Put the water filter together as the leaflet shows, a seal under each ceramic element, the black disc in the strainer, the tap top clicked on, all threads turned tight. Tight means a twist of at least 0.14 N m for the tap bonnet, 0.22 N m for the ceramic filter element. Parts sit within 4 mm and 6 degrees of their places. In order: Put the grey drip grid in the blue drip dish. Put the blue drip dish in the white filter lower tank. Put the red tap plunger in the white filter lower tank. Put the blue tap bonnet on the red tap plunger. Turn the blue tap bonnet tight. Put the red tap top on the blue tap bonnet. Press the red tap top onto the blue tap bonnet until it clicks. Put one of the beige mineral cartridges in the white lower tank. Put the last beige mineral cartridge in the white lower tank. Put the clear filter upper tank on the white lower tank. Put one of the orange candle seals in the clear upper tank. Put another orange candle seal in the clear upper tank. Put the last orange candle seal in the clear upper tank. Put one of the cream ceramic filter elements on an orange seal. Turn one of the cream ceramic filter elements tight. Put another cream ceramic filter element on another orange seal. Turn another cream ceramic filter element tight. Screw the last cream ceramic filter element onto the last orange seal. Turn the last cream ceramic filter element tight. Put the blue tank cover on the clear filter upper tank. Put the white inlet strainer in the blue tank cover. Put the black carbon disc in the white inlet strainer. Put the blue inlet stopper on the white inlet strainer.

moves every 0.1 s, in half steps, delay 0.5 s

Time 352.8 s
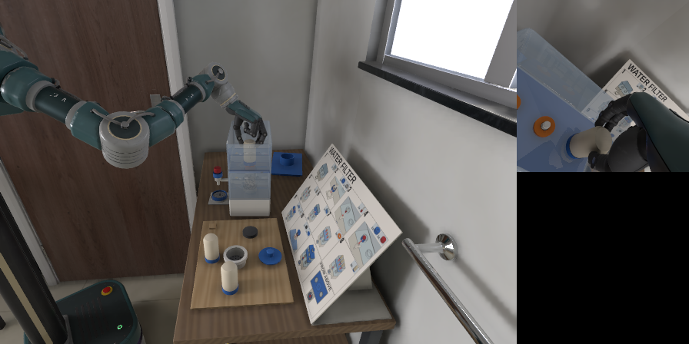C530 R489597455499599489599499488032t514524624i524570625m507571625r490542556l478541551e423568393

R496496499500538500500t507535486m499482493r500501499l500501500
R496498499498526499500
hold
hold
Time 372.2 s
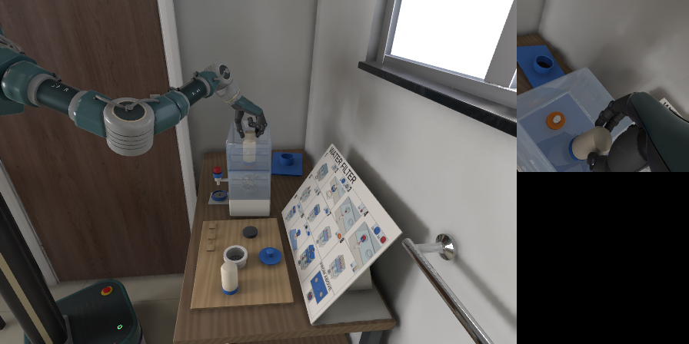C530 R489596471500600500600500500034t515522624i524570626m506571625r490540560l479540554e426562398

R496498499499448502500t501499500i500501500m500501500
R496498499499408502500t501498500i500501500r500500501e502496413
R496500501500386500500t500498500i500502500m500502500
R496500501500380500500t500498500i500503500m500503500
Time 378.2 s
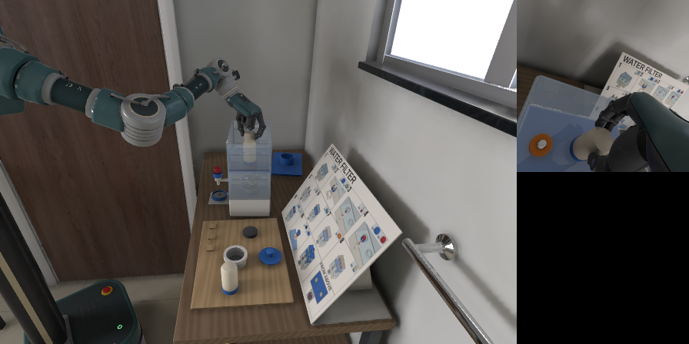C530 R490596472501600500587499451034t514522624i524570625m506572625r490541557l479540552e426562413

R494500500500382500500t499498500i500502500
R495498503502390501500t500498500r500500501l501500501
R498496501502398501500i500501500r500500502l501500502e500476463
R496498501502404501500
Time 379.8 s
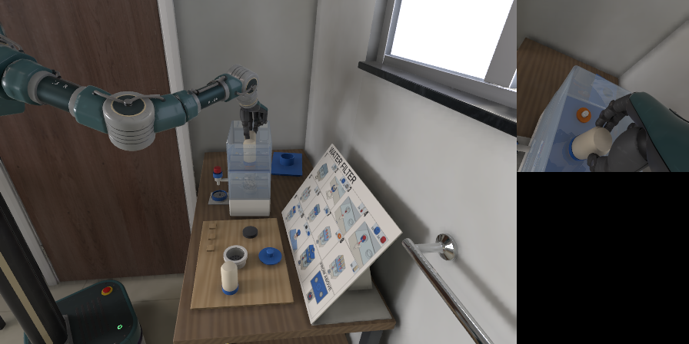C530 R489596471500600498542501591035t514522624i524572625m506572625r490540565l479539558e426557388

R498498501498620499500
R498498501498618499500m499494498r500501497l500501498
R498498501498598499500
R498498501498568499500t502510498i500496499m500496499
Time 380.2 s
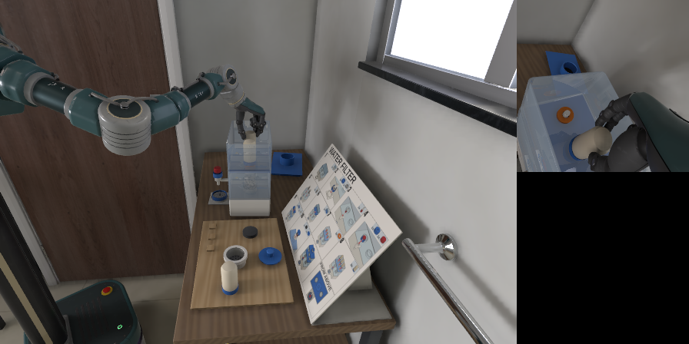C530 R489596471500600499594500535034t514523624i524571626m507572625r491540561l479540555e426559391

R496496499498516499500t501503500i500499500m500499500r500500501
R496498499498466499500t501500500i500501500m500501500r499499501l500499501
R497498497499422502500t500499500i500501500m500501500e503496426
R496498499499394502500t499499500i500502500m500502500
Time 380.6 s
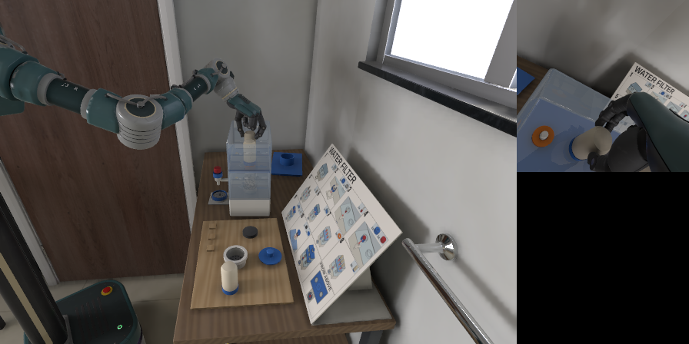C530 R490596472501600500590499456034t514522624i524571625m506571625r490541558l479541552e427562410

R496500499499382502500t499498500i500503500m500503500
R496500501500382500500t499497500i500503500
R496498501502390501500
R496496501502398501500t500499500r500500503l500500502e501474461
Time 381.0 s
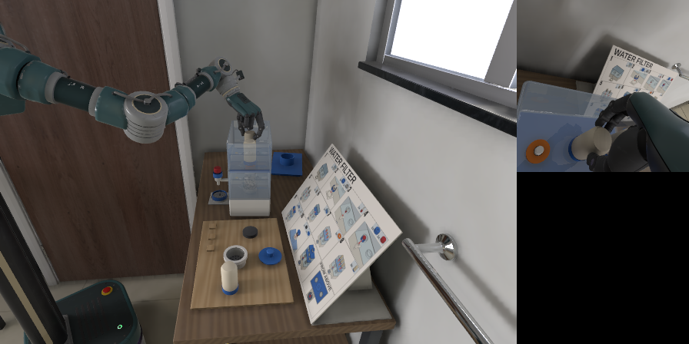C530 R490596472501600499593499462036t516521625i524572626m506572625r490540559l479540553e427562406

R496498501502404501500r500500504l501498503
R498496499502406501500
R498498501502416501500t500506500i500494500m501495500r500501505l501500505
R498496501504432501500m501500500
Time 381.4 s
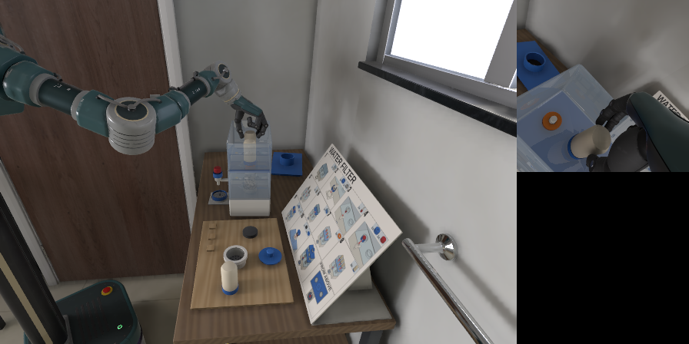C530 R489597471500600498590501543042t515518625i524575626m506575625r490540559l478540553e426559389

R496498501502454501500
R494498500500478500500t500503499i500498499m500499499
Rt500508498i499497499m500495499r500500497l500500498
Rt500506498m500496499
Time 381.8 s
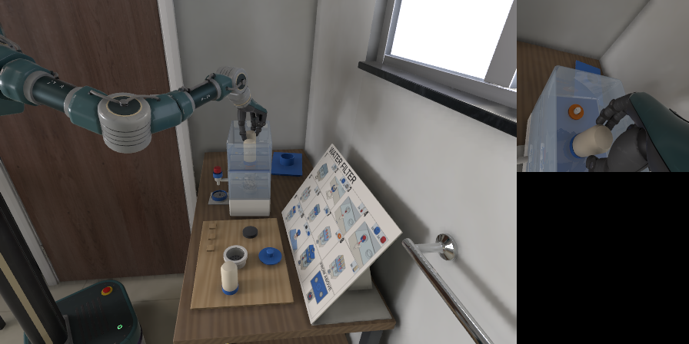C530 R489597471500600498542502591042t515518625i524576626m506575625r490540563l479538556e427556390

Rt501504499l501500497
Rt501505499r500500497l501501497
R498496499t501507499i500496499m500496499
R499496498r500500497l500500498
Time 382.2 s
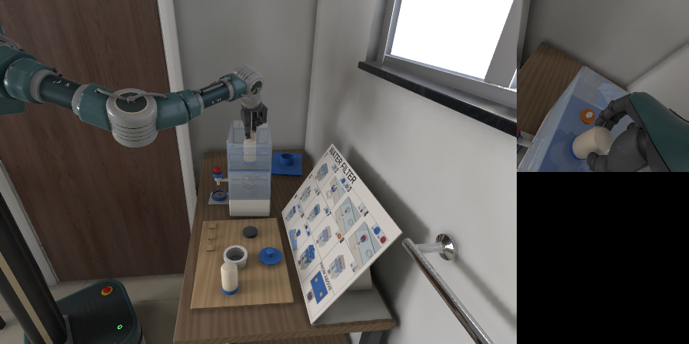C530 R489597472500600499516501599035t515522624i524572625m506573625r490541566l479539559e428556393

Rt500509499i500495499m499495499r500500497l500500498
Rl500500498
Rr500501497l500501498
Rt500509498l500501498
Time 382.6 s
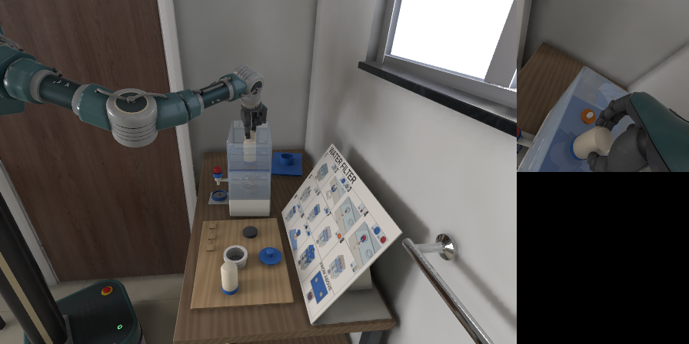C530 R489597472500600499516501599035t515523624i523572625m507573625r490541561l479540556e428556394

R499498498501502498500m500494499r500501498l500501498
R498498499501518498500t500510498i499494499r500501498
R496498499500536500500t500511497i499493499m500493498l500501499
R498498499500560500500r500501499
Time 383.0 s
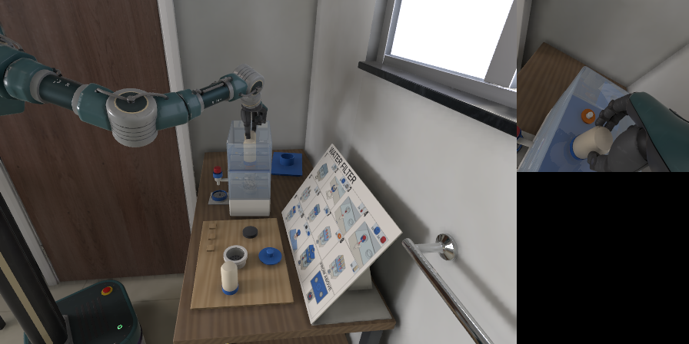C530 R489597471500600499516501599034t515523624i524572625m506573625r490541558l478540553e428556394

R498498499500578500500
R498498499500586500500e495496480
R498498499500592500500
R498498501501598498500
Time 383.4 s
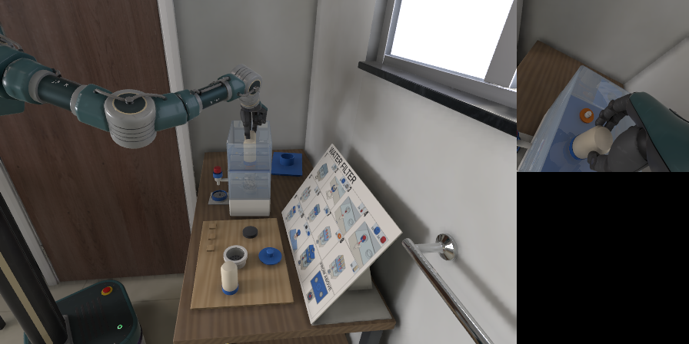C530 R489597471500600499533501594034t515523624i524571625m506573625r490542556l478542551e427556391

R499498502499604498500
R500498500498608499500
R500496500500608500500
R498496499501610498500e507504598
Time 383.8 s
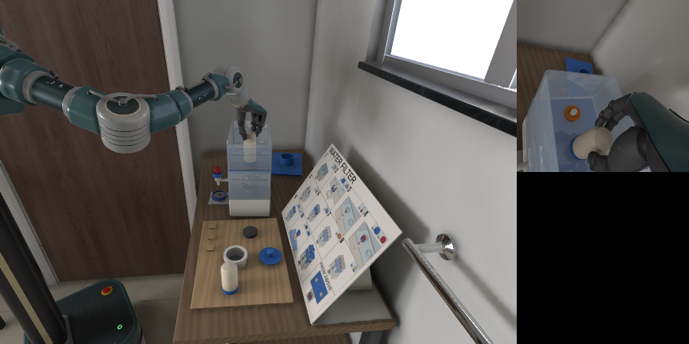C530 R489597471500600499578501563034t515523624i524571625m506572625r490542556l478542551e426556387

R498496499498606499500
R498496499498588499500
R496496499498560499500t501510498i499497499m500497499
R494496498498512499500t501503500i500499500m500499500
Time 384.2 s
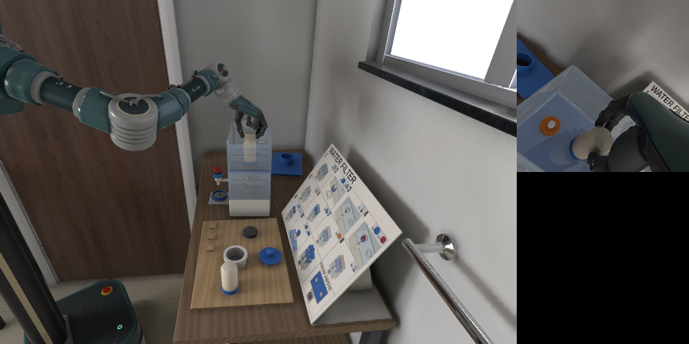C530 R490597471500600500600500491034t515522624i524570625m506572625r490542556l478542551e427560399

R496496499500464500500t500499500i500501500m500501500
R497496497500420500500t500498500i500501500m500501500e505500420
R496498499500392500500t499498500i500502500m500502500
R496502501500380500500t499498500i500503500m500503500
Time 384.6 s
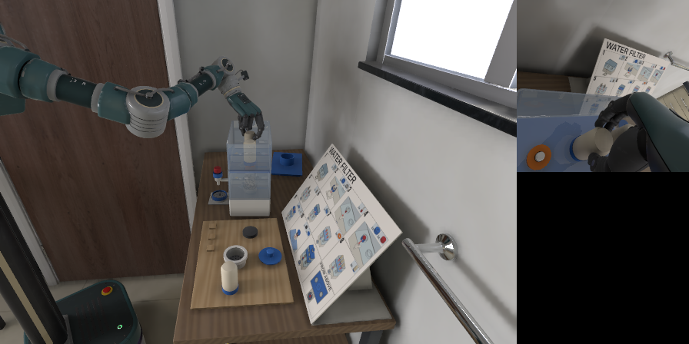C530 R490596471501600499575499434034t514522624i524570625m506572625r490542556l478542551e427559417

R495502503499380502500i500502500m500502500
R495500503502386501500e495482426
R494498505502394501500i500502500r500500503l501498504e497474445
R495496503502402501500r500499504l500499503
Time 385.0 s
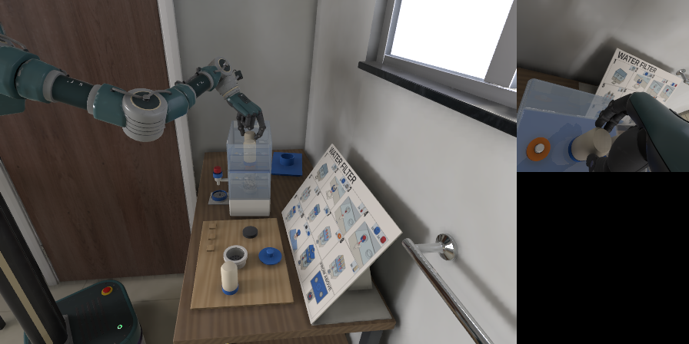C530 R490596471501600499597499476038t515519624i524572625m506573625r490542556l478542551e428559403

R496496501502408501500t501500500r500498507l501498506
R496498501504418499500t501505500i500495500m500495500r500498508l501499506
R495498503504434499500
Rt500505500i500495500
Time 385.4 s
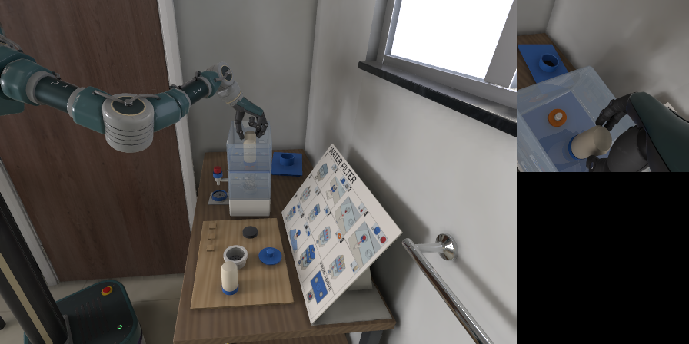C530 R490597471500600498584501555042t514518624i524574625m506575625r490542556l478541552e427556388

R496496501502508501500t500501500i500499500m500499500
R496498499500544500500t500507499i499498499m500498499r500500498l500500499
R498498499500570500500t501512498i499496499m500495499r500500497l500500497
R498498501500586500500t501513498i499495499m500494498
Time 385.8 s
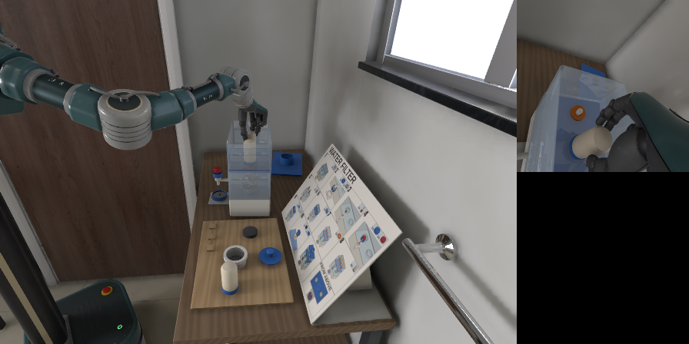C530 R490597471500600499536501593036t515521624i524572626m506572625r490540566l479539559e427555388

R498498501501594498500t502513497i499493499m500492498r500500497l501500497
R498498501501598498500r500500497
R499498502500606500500r500500497l501501498
R499498502500616500500r500500497l500500498
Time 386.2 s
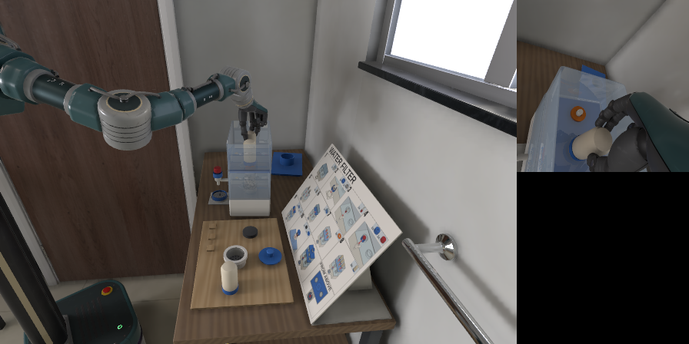C530 R489597471500600499567501574034t515522624i524571625m506572625r490540564l479539558e427555386

R498498499498620499500
R498498499498618499500t501514497r500501497l500500498
R498498499498598499500
R496496499498568499500t501511498i500496499m500495498e499488575
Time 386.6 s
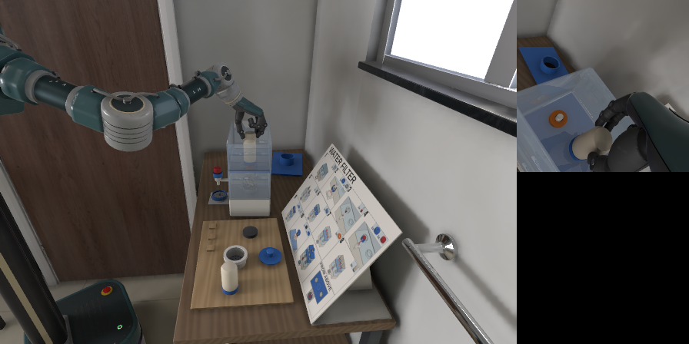C530 R490597471500600500598500520034t515522624i524570625m506571625r490540561l479540555e427557392

R496496499498516499500t501504500i500499500m500498500r500499501l500500501
R496496499499466502500t501499500i500501500m500501500
R496498499499422502500t501499500i500502500m500501500
R496498499500394500500t500498500i500502500m500502500
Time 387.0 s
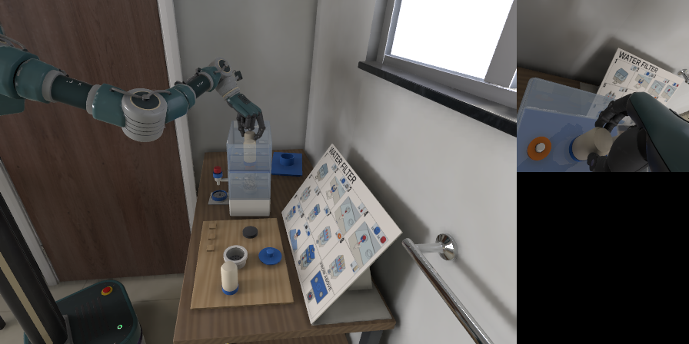C530 R490597471501600500582499443034t514522624i524570625m506571625r491541558l479540553e427559414

R496500501500382500500t499498500i500503500m500503500e498490393
R496498501500380500500t499498500
R495498503502386501500
R495498503502394501500i500502500m500501500r500500503l500500502e496478449
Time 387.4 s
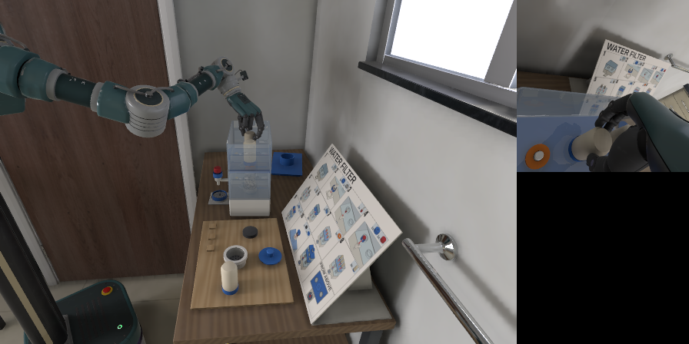C530 R490596471500600499590499457037t516520624i524571625m506572625r491540559l479540554e428559409

R496498501502402501500l500499504
R498498499502408501500t500501500
R498498501502420501500t500506500i500495500m500495500r499501505l500499504
R498496501502434501500
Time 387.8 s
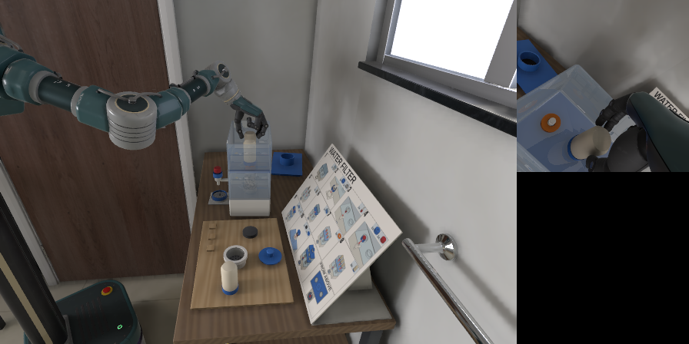C530 R490597471500600498588501547042t515518624i524574625m506575625r491540559l479540554e427556390

Rt500505500i500495500m500495500
R496498501502508501500t500503499i500499499m500499499
R496498501502546501500t500509498i499497499m500497498r500500498l501501498
R496498501500572500500t501514497i499495499m500495498r500500497
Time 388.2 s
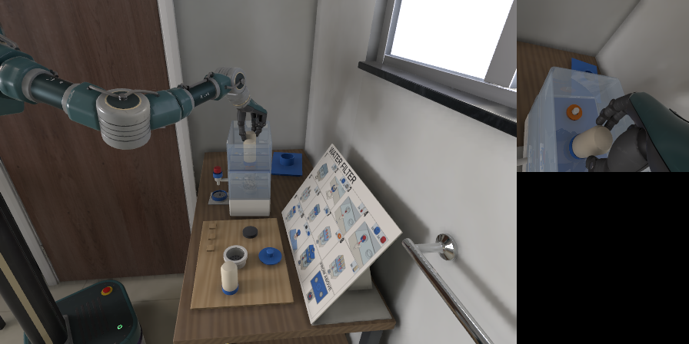C530 R490597471500600498544502590038t515520624i524573626m506573626r490540564l478539558e427554387

R496498501501586498500l501501497
R498498501501592498500i499494499m500493498r500500497l501500497
R499498502500598500500r500500497l501500498
R499498502498608499500t503511498i499493499l500500498
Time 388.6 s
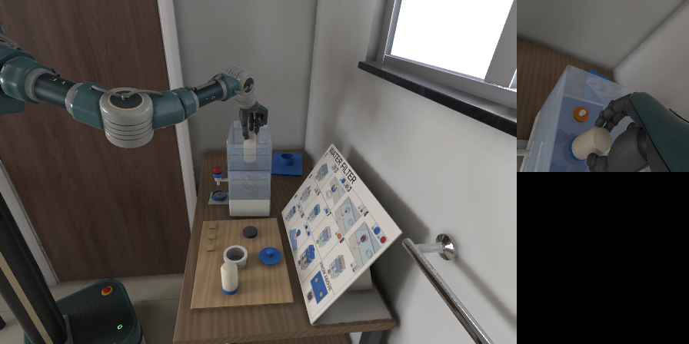C530 R490597471500600499549501587035t514522624i524571625m506572625r490540566l478539559e427554387

R499498502498616499500t502512498r500500497l500500498
R500498500499620498500
R498498499498618499500i499495499r500501497l500501498
R498496499498598499500
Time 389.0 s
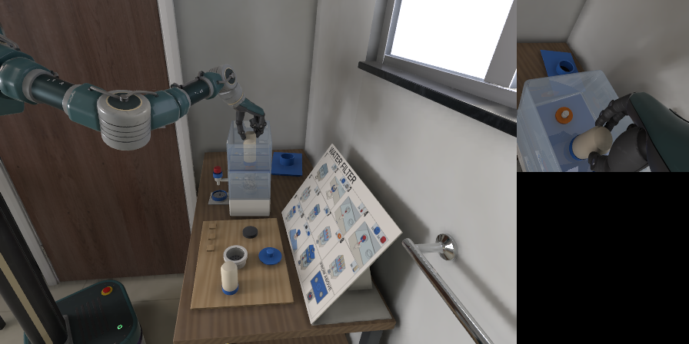C530 R490597471500600500592500539034t514523624i524571625m507572625r490540562l479539556e427555389

R496498499498572499500
R496496499498540499500t504514497r500501498l500501498
hold
hold
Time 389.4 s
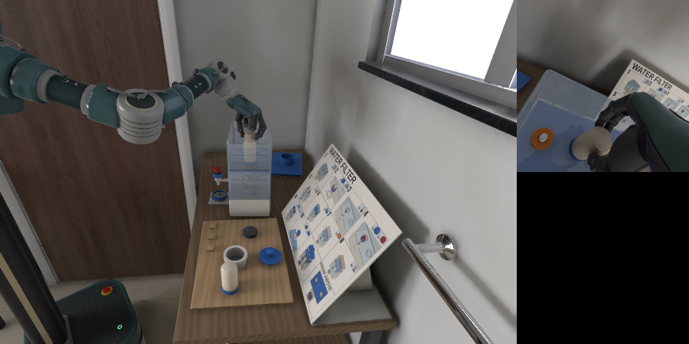C530 R490597471500600500590500457034t514522624i524570625m507571625r490540559l479540553e428558409

R496498501500480500500t502510498i500496499m500496499r500501500
R496498501500456500500t500503500i500499500m500499500r500500501e507498456
R496496499500430500500t499499500i500501500m500501500l500500501
R496498501500410500500t499498500m500501500
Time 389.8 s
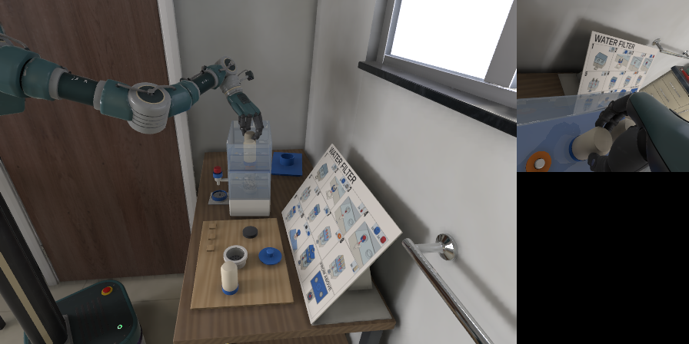C530 R490597471501600499571499429034t515522624i523570625m507571625r490542556l478541551e427558419

R496498501500398500500t499498500i500502500m500502500
R496498501500396500500t499498500i500502500m500503500e497488412
R496498501500396500500t499497500i500503500
R496500501500398500500t500498500r500499501l500499501
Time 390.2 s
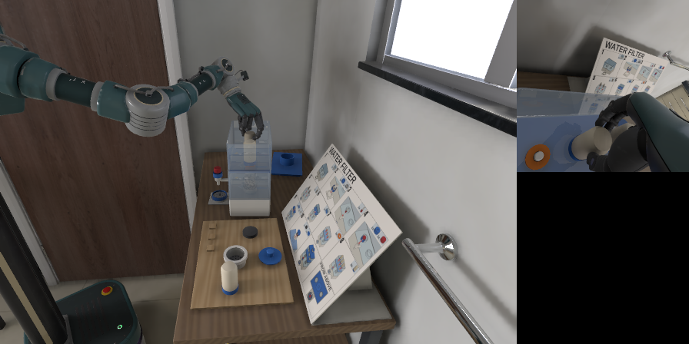C530 R490596471501600499588499452036t516521625i524571626m506571625r490542557l478541551e428558410

R496500501502402501500t500499500m500501500r500499502l501498503
R498498501502408501500r500499506l500499502
R498498499502412501500l501499506
R498496499502418501500t500504500i500497500m500497500r500500506l501499506
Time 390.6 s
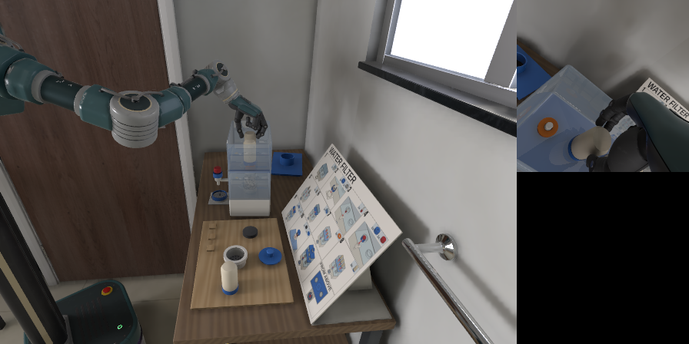C530 R490597471500600498597500524041t515518625i524574626m506575625r490542557l478541552e427556392

R496496501502432501500t500506500i500495500m500495500
R495498503502452501500i500495500m500495500
R496498501502490501500t501503499i500499499m500499499
R496498499500530500500t501508498i500498499m500498499r500500499l500501498
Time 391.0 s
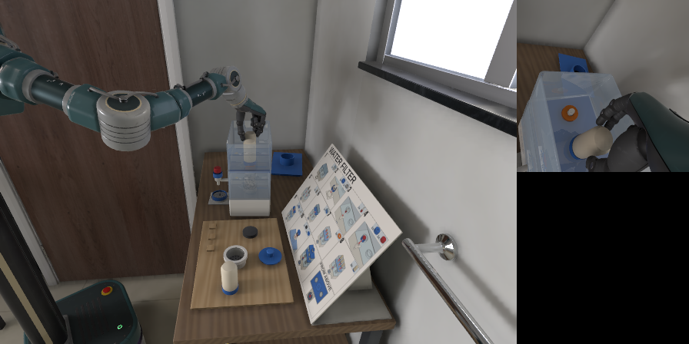C530 R489597471500600498560501580043t515517625i524575626m506575625r490540562l478540555e427554386

R496500499498562499500t501513497i499496499m500496498r500500497l501500497
R496498501500580500500i499495499m500494498l501500497
R498498501501590498500t501511498i499493499m500493498r500500497l501500497
R498498501501594498500t502511498r500500497
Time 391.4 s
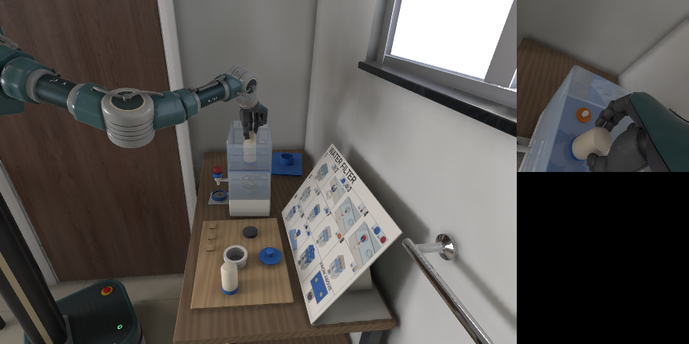C530 R489597471500600499535501594036t515521624i524572625m506572625r490541566l479539560e427555389

R498498501500602500500l500500498
R498498501500612500500r500500497l500500498
R498498501498618499500
R498498501498620499500r500501497l500501498
